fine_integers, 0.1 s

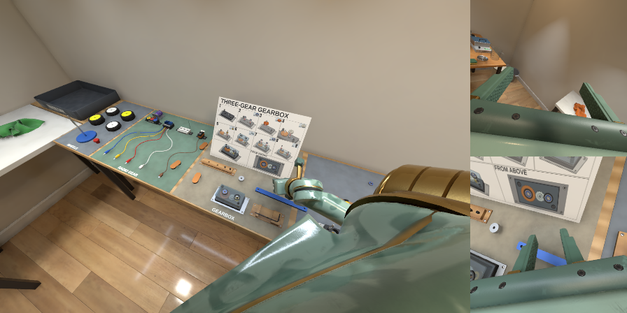R 311 -382 89, 61 -28 -74, -43 -90 -2, 37. L 221 634 610, 32 95 -7, 91 -28 29, 110. Base. Head -31 48. Camera 105 -41 640, 57 -34 -75, -52 -85 0
31147,-38222,8887,27314,-6274,10604,3748,22116,63443,60977,-13829,-13454,-15973,11000,0,0,0,-5465,8459

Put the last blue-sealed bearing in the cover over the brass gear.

28640,-43500,8797,26135,-8299,10259,3750,22165,63443,60967,-13833,-13453,-15970,11000,11,2,-2,-5442,8456
